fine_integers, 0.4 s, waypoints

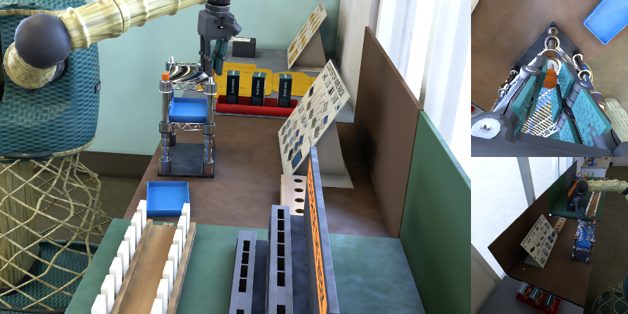R 595 -324 320, -7 12 -99, -85 -53 0, 17. Base. Camera 747 -2013 753, -4 93 -38, 100 6 5
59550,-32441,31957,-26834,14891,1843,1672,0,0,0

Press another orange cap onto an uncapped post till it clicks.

59482,-32490,30213,-26841,14894,1823,36,8,1,3
